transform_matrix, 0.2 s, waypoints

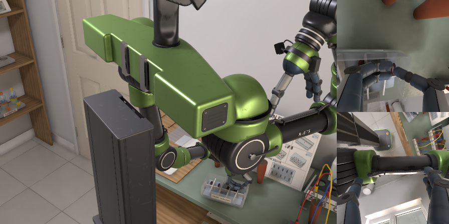R 245 -237 1645, 0 0 -100, 100 0 0, 126, tips 0 -75 146, 12 74 147, -12 74 147. L 536 175 888, 20 -28 -94, 54 -77 34, 2, tips 0 10 129, 12 -9 131, -12 -9 130. Base. Camera -432 -760 2128, 45 72 -54, 85 -53 0
right matrix: 0.000 1.000 -0.002 0.245 1.000 0.000 0.000 -0.237 0.000 -0.002 -1.000 1.645; gripper: 0.126; thumb: 0.000 -0.075 0.146; index: 0.012 0.074 0.147; middle: -0.012 0.074 0.147
left matrix: 0.820 0.537 0.196 0.536 0.572 -0.772 -0.278 0.175 0.002 0.340 -0.940 0.888; gripper: 0.002; thumb: 0.000 0.010 0.129; index: 0.012 -0.009 0.131; middle: -0.012 -0.009 0.130
base: 0.000 0.000 0.000

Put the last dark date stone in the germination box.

right matrix: 0.000 1.000 -0.002 0.244 1.000 0.000 0.000 -0.237 0.000 -0.002 -1.000 1.645
left gripper: 0.006; thumb: 0.000 0.013 0.129; index: 0.012 -0.011 0.131; middle: -0.012 -0.011 0.130
base: 0.000 0.000 0.001
